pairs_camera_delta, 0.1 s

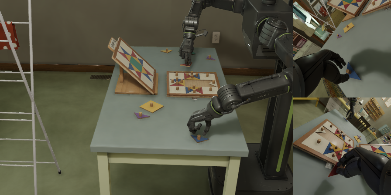R 216 -185 1872, 0 86 50, -29 48 -83, 5, tips 12 31 105, 20 46 105, 6 51 105, -8 34 54, -17 33 49. L 196 127 1344, 0 88 48, 89 22 -39, 24, tips 12 -21 104, 20 -58 105, 6 -58 105, -8 -33 56, -18 -33 50. Base. Camera 797, 0 -88 -48

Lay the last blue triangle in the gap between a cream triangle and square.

R: position x=+47 y=+34 z=-66 rotation rx=-1.5 ry=+12.7 rz=+6.9 grip=-3 thumb thumb_x=+1 thumb_y=+2 thumb_z=-1 index index_x=+0 index_y=-1 index_z=+0 middle middle_x=+0 middle_y=-1 middle_z=-1 ring ring_x=+0 ring_y=+0 ring_z=+0 little little_x=-1 little_y=+0 little_z=+0 | L: position x=+0 y=+0 z=+0 grip=+1 thumb thumb_x=+0 thumb_y=+0 thumb_z=+0 index index_x=+0 index_y=+0 index_z=+0 middle middle_x=+0 middle_y=+0 middle_z=+0 ring ring_x=+0 ring_y=+0 ring_z=+0 little little_x=+0 little_y=+0 little_z=+0 | base forward=+0 left=+0 turn_left=+0.0
